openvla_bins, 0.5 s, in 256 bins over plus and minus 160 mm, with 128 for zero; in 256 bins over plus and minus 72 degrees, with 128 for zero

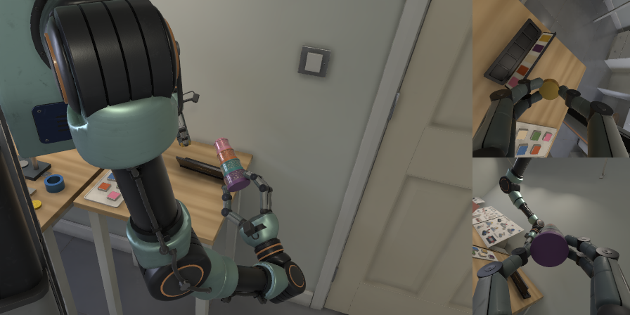R 8 60 882, -39 -85 36, 82 -49 -29, 47, tips 0 -36 145, 12 28 146, -12 28 146. L -157 -50 1178, 27 95 17, 20 11 -97, 22, tips 0 19 144, 12 -20 146, -12 -20 146. Base. Camera 804, 7 -81 -58

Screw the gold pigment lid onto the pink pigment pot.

127 128 128 147 170 110 64 128 128 128 128 128 128 128 128 128 179 114 34 86 95 118 13 128 128 128 128 128 128 128 128 128 128 128 128
